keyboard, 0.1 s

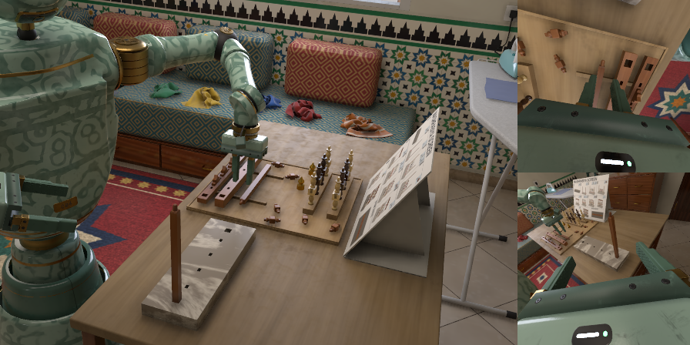R -304 488 777, 86 33 38, 40 0 -91, 110. L -6 665 1242, -1 100 -4, -94 0 34, 27. Base. Camera 752, 3 46 89, 100 -6 0

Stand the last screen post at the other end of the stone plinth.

L> d9 f1 w24 i5 l2
